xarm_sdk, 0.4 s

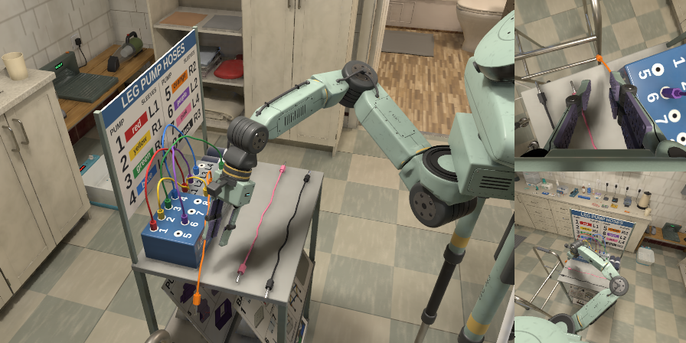R 725 152 111, 22 40 -89, 91 -41 4, 28. Camera 479 859 858, 17 -78 -60, -98 -20 -1
arm.set_servo_cartesian([725.3, 151.7, 111.1, 177.5, -26.9, 66.7])
arm.set_gripper_position(197)

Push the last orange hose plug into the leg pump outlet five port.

arm.set_servo_cartesian([739.3, 194.4, 97.6, 177.7, -14.5, 74.6])
